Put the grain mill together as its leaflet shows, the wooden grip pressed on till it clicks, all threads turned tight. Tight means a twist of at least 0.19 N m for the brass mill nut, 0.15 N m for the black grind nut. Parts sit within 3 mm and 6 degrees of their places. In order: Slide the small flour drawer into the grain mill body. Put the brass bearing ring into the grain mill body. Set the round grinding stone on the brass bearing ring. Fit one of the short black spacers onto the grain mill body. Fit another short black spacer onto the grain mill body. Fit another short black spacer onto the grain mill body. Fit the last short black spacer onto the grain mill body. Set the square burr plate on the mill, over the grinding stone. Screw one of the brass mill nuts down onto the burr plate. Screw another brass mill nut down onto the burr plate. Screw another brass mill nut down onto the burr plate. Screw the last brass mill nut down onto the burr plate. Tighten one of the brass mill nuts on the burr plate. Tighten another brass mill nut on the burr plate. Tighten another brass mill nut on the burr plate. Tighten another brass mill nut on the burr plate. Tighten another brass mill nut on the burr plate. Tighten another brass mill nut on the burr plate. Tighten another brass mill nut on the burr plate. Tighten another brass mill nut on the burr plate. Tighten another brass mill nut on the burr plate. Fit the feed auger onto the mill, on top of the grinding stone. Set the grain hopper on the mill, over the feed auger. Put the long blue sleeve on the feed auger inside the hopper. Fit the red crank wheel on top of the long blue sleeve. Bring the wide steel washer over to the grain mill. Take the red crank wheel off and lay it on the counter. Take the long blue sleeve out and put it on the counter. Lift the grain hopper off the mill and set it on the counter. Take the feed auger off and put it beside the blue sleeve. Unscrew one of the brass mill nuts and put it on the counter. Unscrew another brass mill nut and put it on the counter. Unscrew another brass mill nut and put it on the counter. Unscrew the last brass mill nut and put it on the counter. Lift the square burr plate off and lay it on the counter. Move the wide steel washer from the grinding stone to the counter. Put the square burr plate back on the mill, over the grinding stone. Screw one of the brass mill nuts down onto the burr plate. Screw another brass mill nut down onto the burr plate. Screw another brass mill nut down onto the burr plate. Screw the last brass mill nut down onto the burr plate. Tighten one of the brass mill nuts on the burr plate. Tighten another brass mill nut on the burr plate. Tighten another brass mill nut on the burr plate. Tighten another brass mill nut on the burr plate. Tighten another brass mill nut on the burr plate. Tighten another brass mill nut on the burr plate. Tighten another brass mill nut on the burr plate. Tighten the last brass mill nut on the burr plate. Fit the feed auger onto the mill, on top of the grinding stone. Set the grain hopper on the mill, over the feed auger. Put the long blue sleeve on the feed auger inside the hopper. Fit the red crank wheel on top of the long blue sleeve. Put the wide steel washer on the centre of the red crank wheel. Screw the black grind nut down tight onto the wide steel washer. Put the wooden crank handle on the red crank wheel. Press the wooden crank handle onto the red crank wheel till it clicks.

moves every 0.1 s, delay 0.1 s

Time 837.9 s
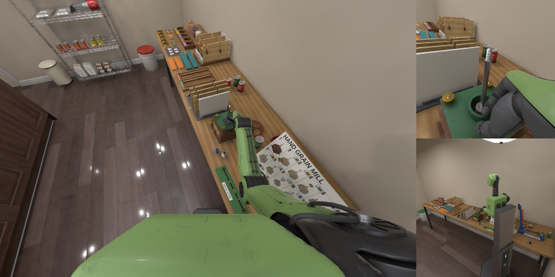C558 R532667384462589525546495589004t515533625i516560625m506544574r490541566e543626276 E500558

R500499500
Ri499500501
R500500500
Ri499501501
hold
Ri499502500
Rt500497500i499505500
R500499501t500496500i499507500
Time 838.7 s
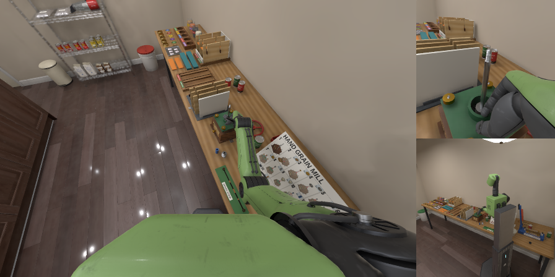C558 R532667384462589525546495589003t515533625i516559625m506544574r490541566e543627276 E500558

R500497501t500497500i499506500
R500492500
R500489498i500501500
R499485495498501501500i500499500
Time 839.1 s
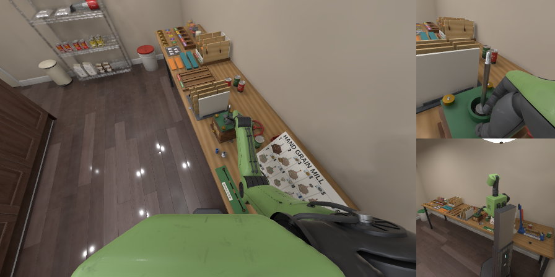C558 R532665384461589525546495589010t515530625i515565625m506544574r490541566e543626276 E500558

R499483493496502502500
R499488495497502502500
R500495499
hold
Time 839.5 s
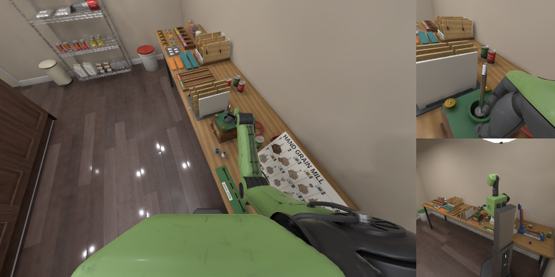C558 R532659382460589522548500588010t515529625i515564625m506544574r490541566e543627276 E500558

hold
R500488500500499499500t500496500i500504500
R501476500500498498500t500493500i500506500
R503478501500494493500t500494500i500506500
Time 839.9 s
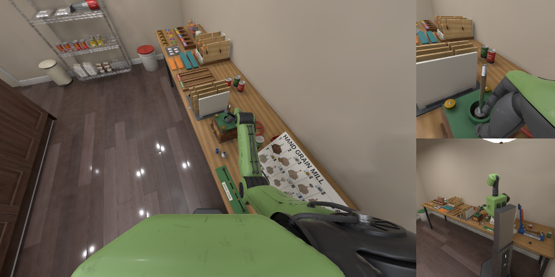C558 R532656382460589522547499588012t515527625i515566625m506544574r490541566e543626276 E500558

R505489501499490489500
R506495502499488487500
R507498502499488487500
R507499501499488487500
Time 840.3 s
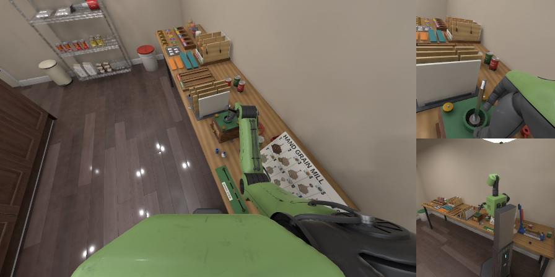C558 R535651382472595516533494594019t515523625i515571625m506544574r490541566e544625279 E500558

R507498501499487487500
R507497501499487487500
R508498502499487487500
R508498502499488487500
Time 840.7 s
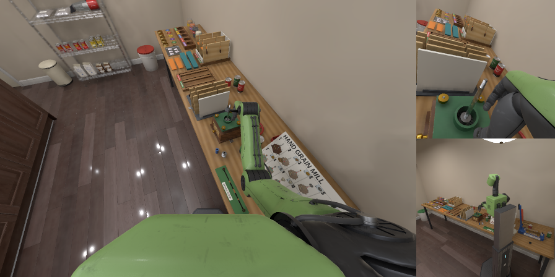C558 R538651382486598512517491598019t515523625i515571625m506544574r490541566e545624281 E500558

R508497502498488487500
R508496502498487487500
R508496502499487487500
R509496502499487488500
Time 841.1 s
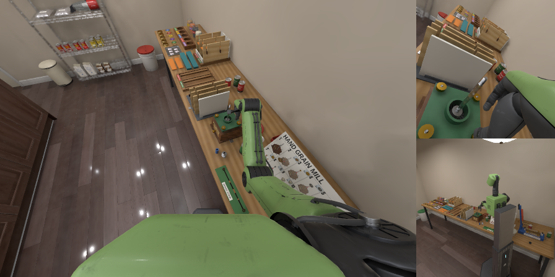C558 R542650383503600509496492600019t515523625i515571625m506544574r490541566e546622284 E500558

R509496502498488488500
R509497502498487488500
R509501502499487488500
R508514502499490490500
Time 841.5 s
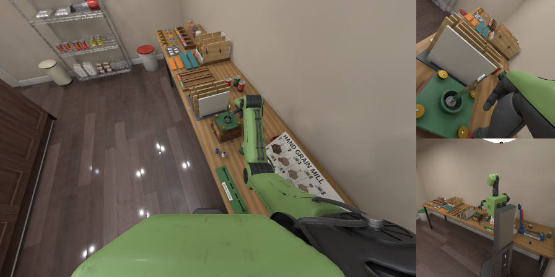C558 R547648384519598509477496597019t515523625i515571625m506544574r490541566e547620286 E500558

R505528502499493493500
R503533500499496496500
R501528500
R500517500
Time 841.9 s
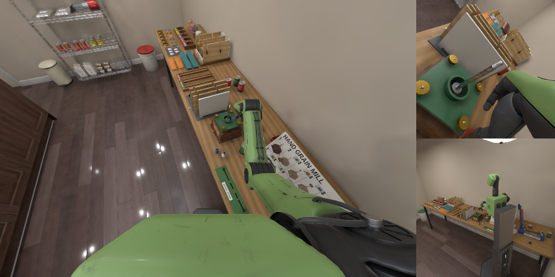C558 R550657385529595510465501594019t515523625i515571625m506544574r490541566e548620286 E500558

hold
hold
hold
hold
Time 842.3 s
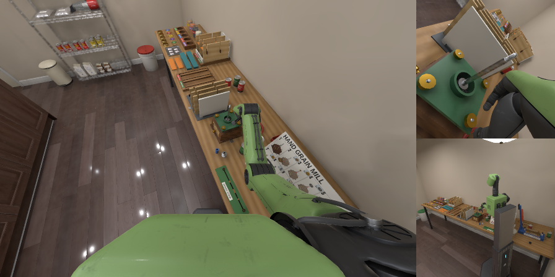C558 R550662385529595510465500594019t515523625i515571625m506544574r490541566e548621285 E500558

R500502500499505504500
R501503501498511508500
R502503501497514510500
R502503501498515510500
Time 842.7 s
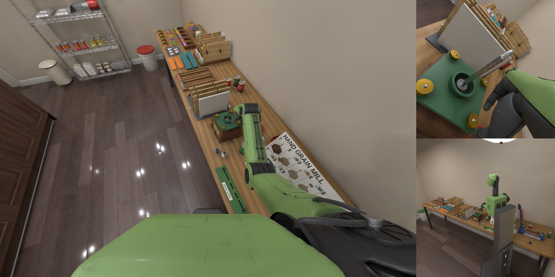C558 R550663385523597506475500597019t515523625i515571625m506544574r490541566e548620286 E500558

R502503501499515510500
R502504500499514510500
R502504500499514510500
R502504500500514510500
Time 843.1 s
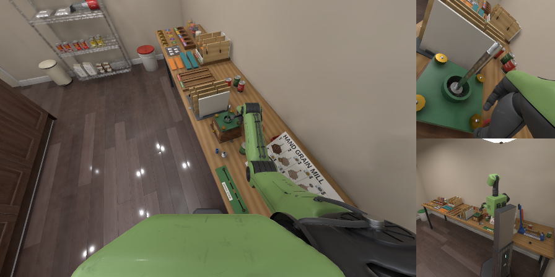C558 R550664385509600500496500600019t515523625i515571625m506544574r490541566e549619287 E500558

R502504500501514510500
R502504500501514510500
R502504500501514510500
R502504499502514510500
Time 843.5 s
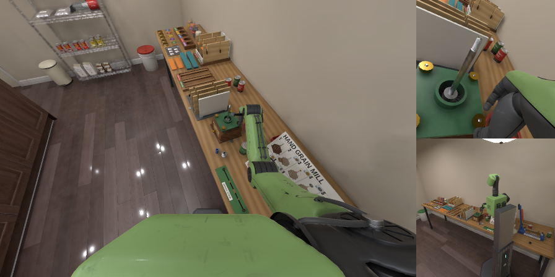C558 R550666385494600501517500599019t515523625i515571625m506544574r490541566e550620287 E500558

R502504498503514510500
R502504499504514510500
R502504499504513509500
R501504499504511508500
